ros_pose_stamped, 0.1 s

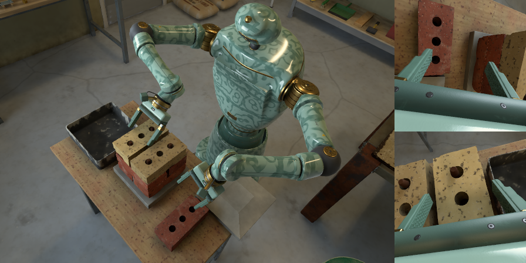R 632 -91 941, 73 -1 -69, 0 -100 0, 102. L 656 195 915, 38 -34 -86, -10 -94 33, 90. Base. Camera 981 447 1762, -49 -39 -78, -70 71 9
right_pose: {position: {x: 0.6320, y: -0.0914, z: 0.9410}, orientation: {x: 0.919, y: -0.001, z: 0.395, w: 0.002}}
right_gripper: {position: 0.1018}
left_pose: {position: {x: 0.6557, y: 0.1950, z: 0.9149}, orientation: {x: 0.964, y: -0.018, z: 0.198, w: 0.174}}
left_gripper: {position: 0.0903}
base: {forward: 0.0000, left: 0.0000, turn_left: 0.000}

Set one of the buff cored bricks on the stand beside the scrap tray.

right_pose: {position: {x: 0.6317, y: -0.0924, z: 0.9354}, orientation: {x: 0.919, y: 0.000, z: 0.394, w: 0.002}}
right_gripper: {position: 0.1020}
